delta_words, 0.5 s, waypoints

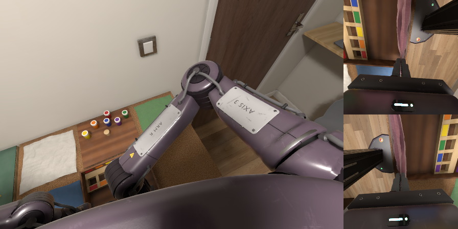R -94 662 51, 0 100 -2, -43 2 90, 2. L -253 663 -25, 0 100 -1, 43 -1 -90, 3. Base. Camera 799, 0 84 54, 100 0 0

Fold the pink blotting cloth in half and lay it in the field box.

R left 14 down 31 away 32 tipnear 9 tipright 1 open 3 L left 14 down 31 away 34 tipnear 7 tipright 4 close 1 B500500500
